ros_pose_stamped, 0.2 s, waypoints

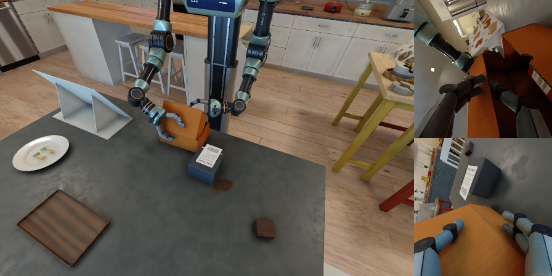R 509 7 863, 1 83 -56, 43 -51 -74, 65, tips 0 -42 145, 12 40 146, -12 41 146. L 385 21 917, 48 -88 2, 32 15 -94, 7, tips 0 17 145, 12 -4 146, -12 -10 146. Base. Camera 1076 377 1469, -67 -26 -69, -38 92 3
right_pose: {position: {x: 0.5089, y: 0.0074, z: 0.8631}, orientation: {x: -0.863, y: -0.191, z: -0.107, w: 0.455}}
right_gripper: {position: 0.0651}
right_thumb: {thumb_x: 0.0000, thumb_y: -0.0417, thumb_z: 0.1453}
right_index: {index_x: 0.0115, index_y: 0.0402, index_z: 0.1461}
right_middle: {middle_x: -0.0115, middle_y: 0.0408, middle_z: 0.1465}
left_pose: {position: {x: 0.3855, y: 0.0212, z: 0.9174}, orientation: {x: -0.048, y: 0.698, z: -0.650, w: 0.297}}
left_gripper: {position: 0.0072}
left_thumb: {thumb_x: 0.0000, thumb_y: 0.0171, thumb_z: 0.1446}
left_index: {index_x: 0.0115, index_y: -0.0044, index_z: 0.1461}
left_middle: {middle_x: -0.0115, middle_y: -0.0099, middle_z: 0.1462}
base: {forward: 0.0000, left: 0.0000, turn_left: 0.000}

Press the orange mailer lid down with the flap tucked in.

right_pose: {position: {x: 0.5082, y: 0.0077, z: 0.8627}, orientation: {x: -0.863, y: -0.189, z: -0.106, w: 0.456}}
right_gripper: {position: 0.0649}
right_thumb: {thumb_x: 0.0000, thumb_y: -0.0418, thumb_z: 0.1452}
right_index: {index_x: 0.0115, index_y: 0.0399, index_z: 0.1461}
right_middle: {middle_x: -0.0115, middle_y: 0.0404, middle_z: 0.1464}
left_pose: {position: {x: 0.3838, y: 0.0194, z: 0.9132}, orientation: {x: -0.108, y: 0.701, z: -0.663, w: 0.239}}
left_gripper: {position: 0.0235}
left_thumb: {thumb_x: 0.0000, thumb_y: 0.0231, thumb_z: 0.1456}
left_index: {index_x: 0.0115, index_y: -0.0170, index_z: 0.1460}
left_middle: {middle_x: -0.0115, middle_y: -0.0189, middle_z: 0.1462}
base: {forward: 0.0000, left: 0.0001, turn_left: 0.000}
